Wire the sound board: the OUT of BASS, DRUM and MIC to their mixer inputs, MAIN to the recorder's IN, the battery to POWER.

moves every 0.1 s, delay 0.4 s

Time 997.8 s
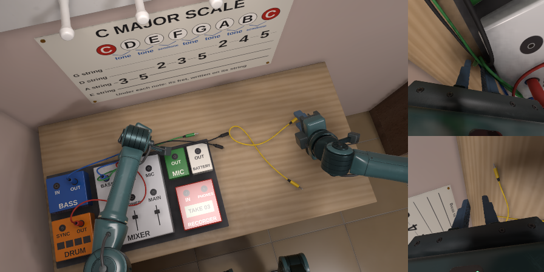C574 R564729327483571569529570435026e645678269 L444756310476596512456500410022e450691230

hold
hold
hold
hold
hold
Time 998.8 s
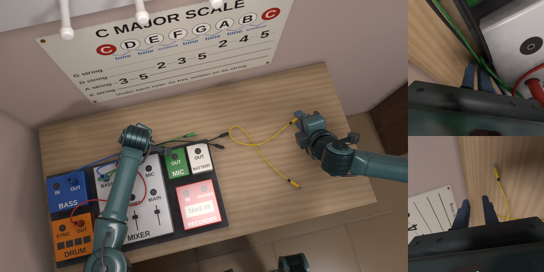C574 R564729327483571569529570435026e645678269 L444757310477596512456500410008e450691230

hold
L500494500
L500486499
L500474499
L501464498500501501500
L502459497499505502500
L503458496498510503500
L503464495496516505500
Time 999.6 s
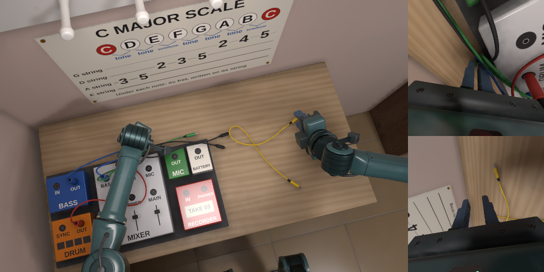C574 R564729327483571569529570435026e645678269 L444752310476596512456500410008e449689230

L504473495495521506500
L504482495494524507500
L504487495493525508500
L504490495493525509500
L504492494493524509500
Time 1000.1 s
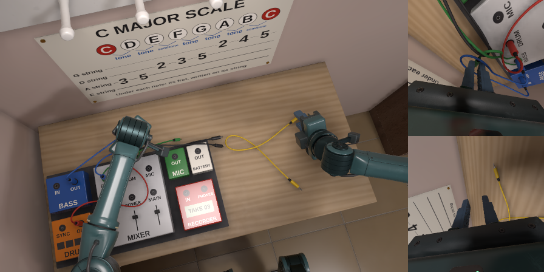C574 R564729327483571569529570435026e645678269 L445732308473595513440494421008e447680228

L505494494492524508500
L505494494491524508500
L505495494491524509500
L505496494491524509500e499492496
L505496493491524509500e499492497
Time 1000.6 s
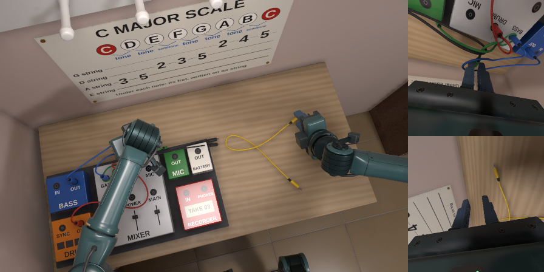C574 R564729327483571569529570435026e645678269 L448725305465593515413474459008e445675225

L505497493490524509500e499493497
L505496493489524509500
L506496494489523509500
L506496494489523509500
L506496494489523509500
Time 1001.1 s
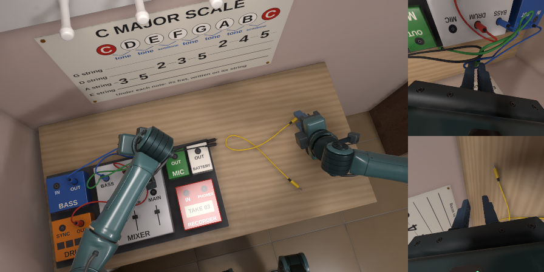C574 R564729327483571569529570435026e645679269 L451723302457589517411456508008e444672224

L505496493488522509500
L505496494488522510500
L506497495488523510500
L506497495487522510500
L506498495487522509500
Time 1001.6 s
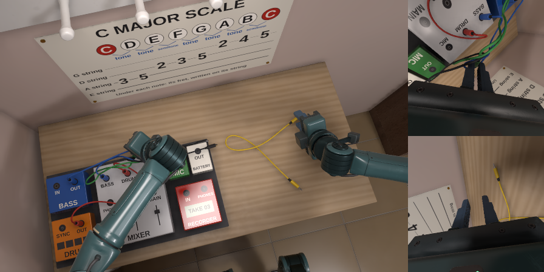C574 R564729327483571569529570435026e645679269 L453721299450585519433449554008e444669223

L506500495486522509500
L505502495486521510500
L506504496486521510500
L506507497485521510500
L505511498485521510500
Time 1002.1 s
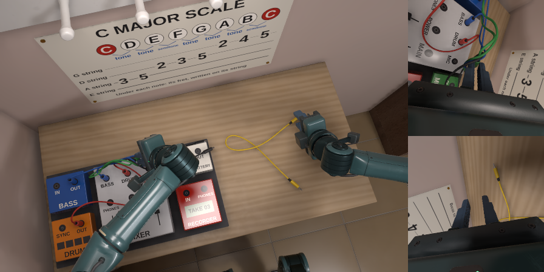C574 R564729327483571569529570435026e645679269 L456720295444580521472458586008e445666222

L504514498486520509500
L504517498487517508500
L504518499490513506500
L504519500493509504500e504503505
L503519500496505502500
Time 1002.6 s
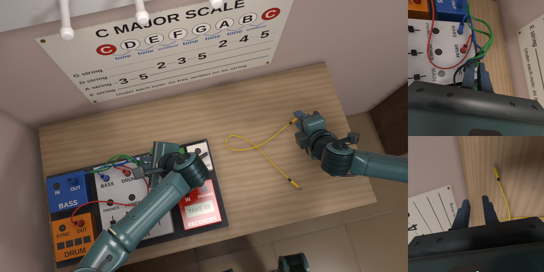C574 R564729327483571569529570435026e645679269 L457724293437574522515484597008e447665224

L503516500499502500500
L503512500500501499500
L503507500
L503504500
hold
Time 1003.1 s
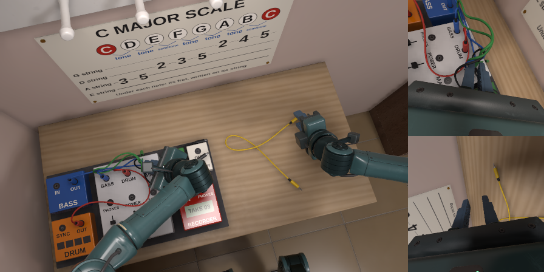C574 R564729327483571569529570435026e645679269 L458733293433571523533501594008e449667227

hold
L502501501
hold
hold
L500499501501500500500
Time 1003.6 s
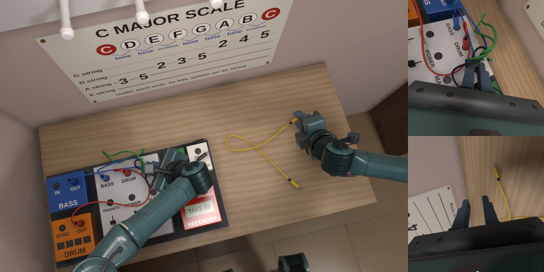C574 R564729327483571569529570435026e645679269 L458736292434571523534501594008e449668227

L498496502501500502500
L494492503502500504500
L491489504503500506500
L490488504504499509500
L490488504504499511500
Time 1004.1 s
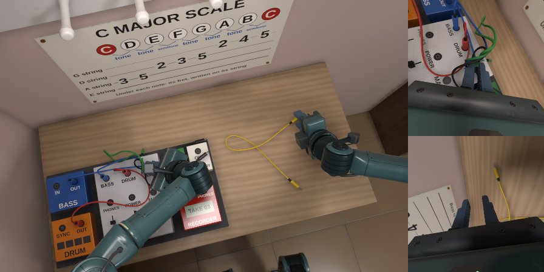C574 R564729327483571569529570435026e645679269 L458735293433570524534501594008e449668227

L491490504505500513500
L492492503505500514500
L493493502505500514500
L494494502505500513500
L497496501504500509500
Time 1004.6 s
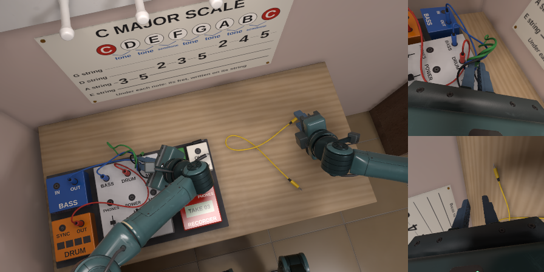C574 R564729327483571569529570435026e645679269 L453729295423557527534500594008e450666228

L498498501502500506500
hold
hold
hold
L498498500501500503500
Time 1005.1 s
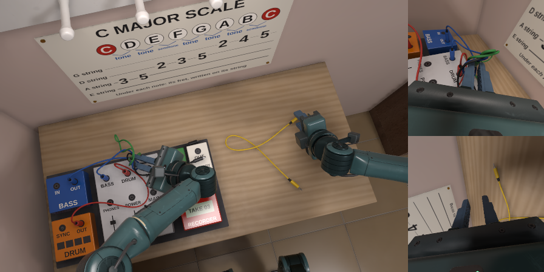C574 R564729327483571569529570435026e645679269 L450726296412536532534500594008e454667232

L496496500503500507500
L495494501504500511500
L495493502505500514500
L494492502506500516500
L494493501506500516500
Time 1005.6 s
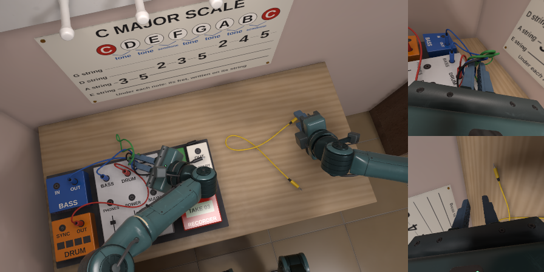C574 R564729327483571569529570435026e645679269 L449726296411532532534500594008e455667232

L496494500505500512500
L497495500503500508500
L498498500501500505500
hold
hold
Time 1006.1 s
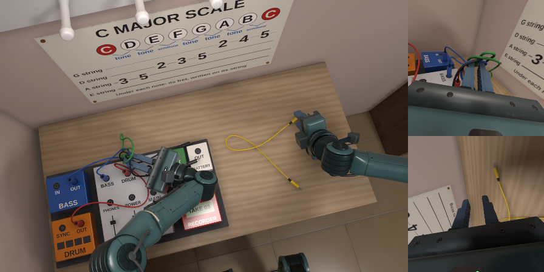C574 R564729327483571569529570435026e645679269 L446722297406504534534500594008e460669236

hold
hold
hold
L501500501500500498500
L502501503499500496500
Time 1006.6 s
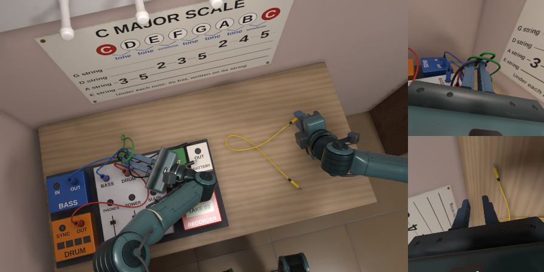C574 R564729327483571569529570435026e645679269 L446721297406497534534500594008e461670237

L505503505497500493500
L507504507496500491500
L509504507496500488500
L509505507495500486500
L509506505495500486500
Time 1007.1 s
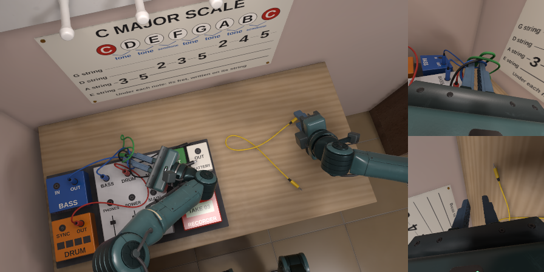C574 R564729327483571569529570435026e645679269 L446721298406502534534500594008e461670237

L509507503495501486500
L508506502495501486500
L507506500495500486500
L507507499495500486500
L508508498495500486500
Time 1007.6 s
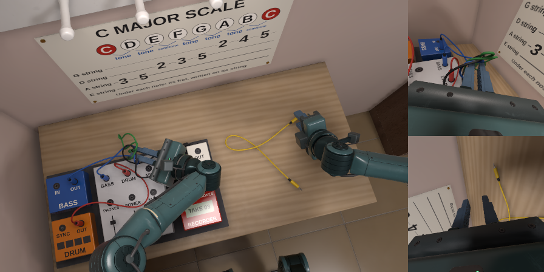C574 R564729327483571569529570435026e645679269 L452725301410530533534500594008e459668235

L507508495494500486500
L506508493494500486500
L505508493496500487500
L505508493496500489500
L504506495497500492500
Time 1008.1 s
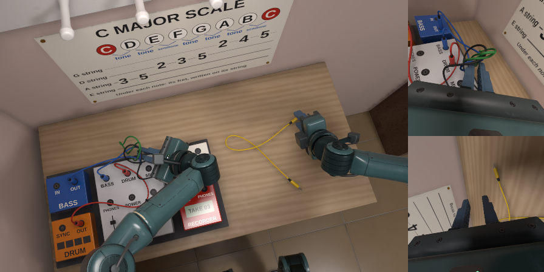C574 R564729327483571569529570435026e645679269 L455728301421554529534500594008e456667233

L502503497498500495500
hold
hold
L500500500
hold
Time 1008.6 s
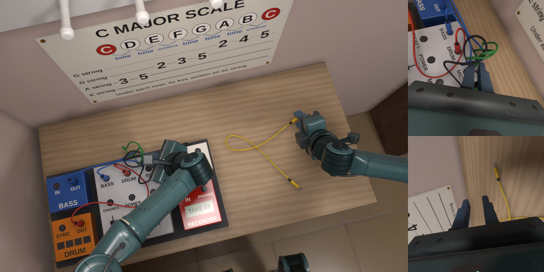C574 R564729327483571569529570435026e645679269 L458732297434571524534500594008e450668229

hold
L500501498
L501502496
L501503493
L502505491
L501507493
L501508495
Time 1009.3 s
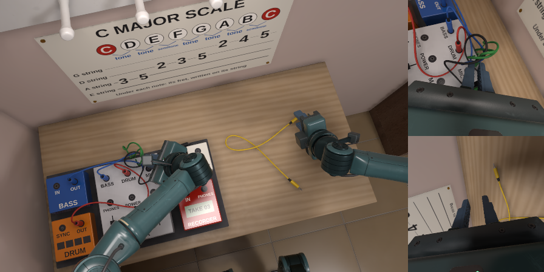C574 R564729327483571569529570435026e645679269 L458733296434571524534500594008e450668228

L500506497
L499504499
L500502500
hold
hold
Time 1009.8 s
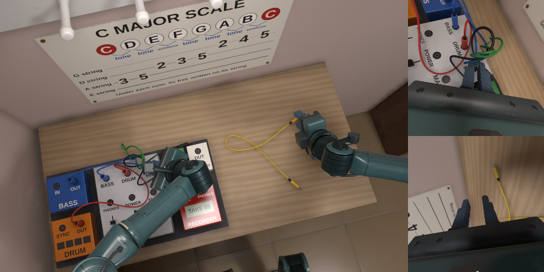C574 R564729327483571569529570435026e645679269 L458736293434571523534500594008e449669227

L499501501
L498503502
L498505502500500499500
L499505501
L500506500
L500507500
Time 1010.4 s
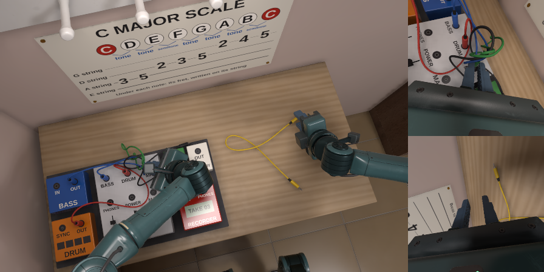C574 R564729327483571569529570435026e645679269 L458737293434571524534500594008e448670227

L500508500
L500509500
hold
hold
L500508500
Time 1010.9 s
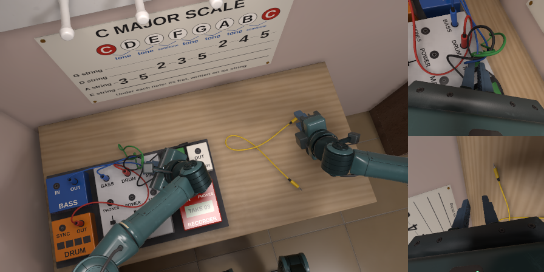C574 R564728327483571569529570435026e645679269 L458739293434571524534499594008e449671228

L500505500
L501502500
L501498499
L502498499
L502499499
L502503499
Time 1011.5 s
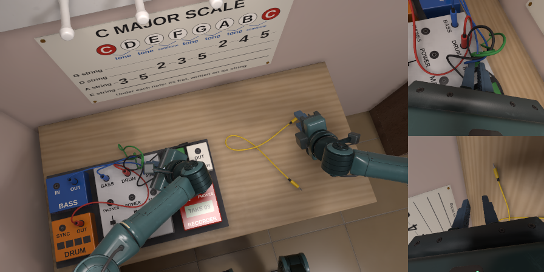C574 R564729327483571569529570435026e645679269 L457739293434571524533500594008e449671228

L501506500
L500505500
L500504500
hold
hold
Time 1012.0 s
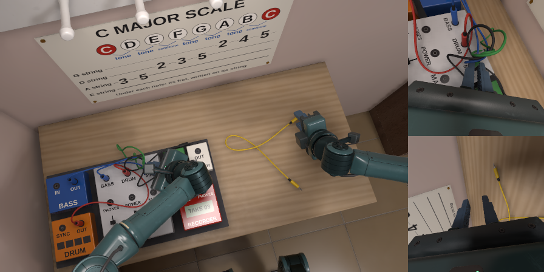C574 R564729327483571569529570435026e645679269 L458739293435572524534500594008e448671228

hold
hold
L500505500
L500508500499500499500
L501512500499500498500
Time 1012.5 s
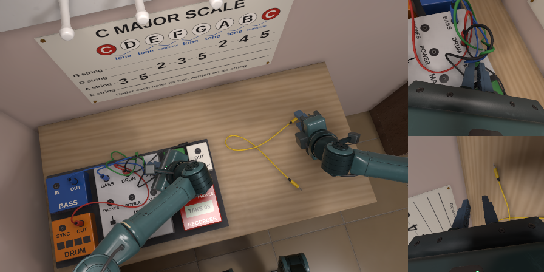C574 R564729327483571569529570435026e645679269 L458740293434572524534500594008e449671228

L501515499
L501517499498501497500
L500515499
hold
hold
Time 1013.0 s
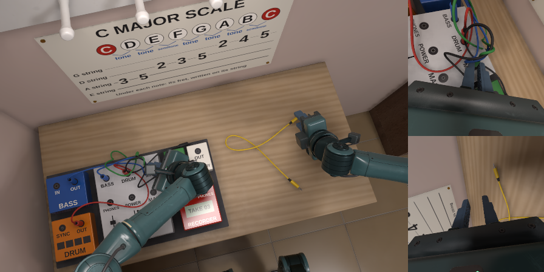C574 R564728327483571569529570435026e645679269 L459742293434572524533499594008e449672228

L500514499
hold
L500513499
L499510500
L499506500498500498500
L498502500499500499500
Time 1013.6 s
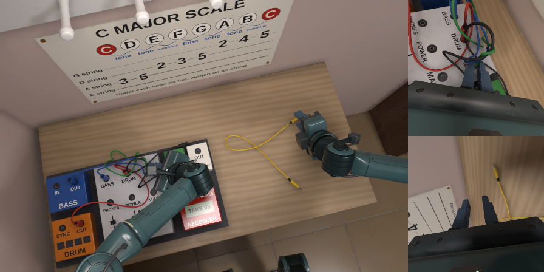C574 R564729327483571569529570435026e645679269 L459743293434571524534499594008e449673229

L498499500
L498498500500500500500
hold
hold
L498498500500500501520
hold
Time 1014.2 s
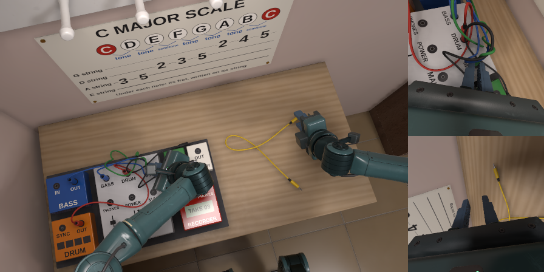C574 R564729327483571569529570435026e645679269 L459743293435572523534500594008e449673229

hold
hold
hold
hold
hold
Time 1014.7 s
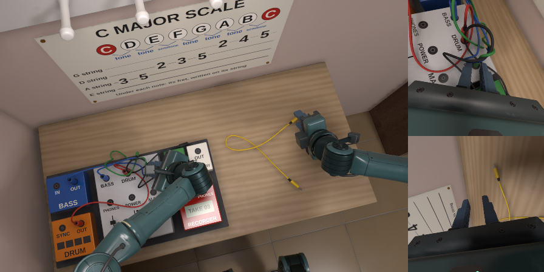C574 R564729327483571569529570435026e645679269 L458743293435572523534500594021e449672228

hold
L501499500
L503496499
L507491498
L511485496
L513478494
L515471494
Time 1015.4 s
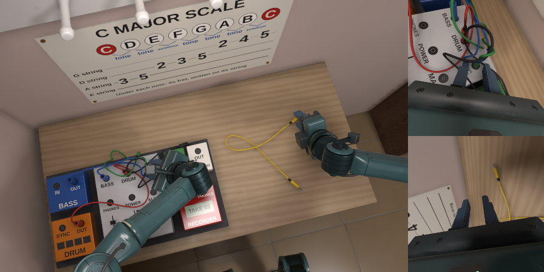C574 R564729327483571569529570435026e645679269 L459742293435572523534500594028e449672228

L516468494501499499500
L514467495502497498500
L510471497505493495500e503483496
L506478499507488492500e500489496
L501485502509484489500
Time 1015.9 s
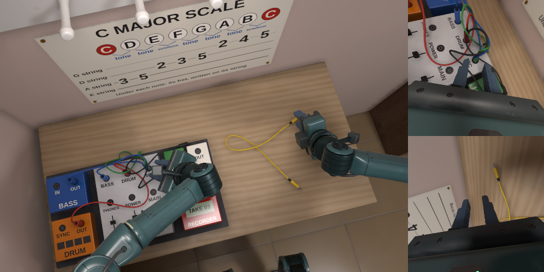C574 R564729327483571569529570435026e645679269 L465732291435572523534500594028e450667228

L497492505510482487500
L495496508511480487500
L494498509510479487500
L493499510510479487500
L491500511509478488500
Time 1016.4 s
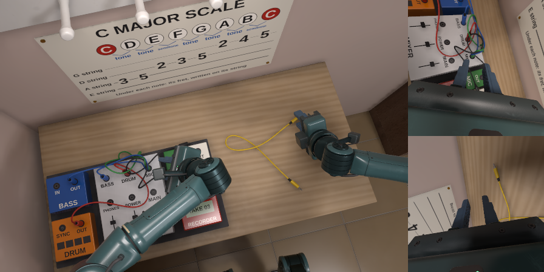C574 R564729327483571569529570435026e645679269 L470718290440577521517486598028e450661226

L489501513508478488500
L490503514508478488500
L489505513507477488500
L488505513506477489500
L488507513505477490500
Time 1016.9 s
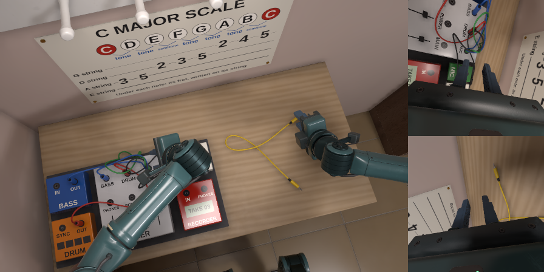C574 R564729327483571569529570435026e645679269 L466717295453587515472469591028e448664225

L488508512505476490500
L488510511504476490500
L488510510504476490500
L488511509503475490500
L488512507502475491500
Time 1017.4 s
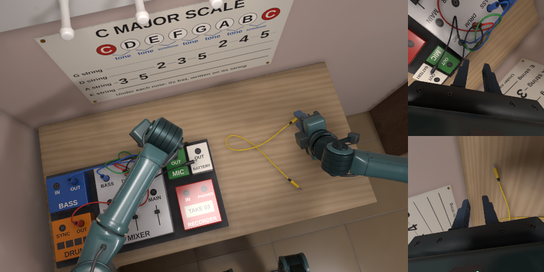C574 R564729327483571569529570435026e645679269 L459720302467594508430470564028e449669228

L490514505501476491500
L490515502500476492500
L491516500499478493500
L493517498499481494500
L494514498500487496500
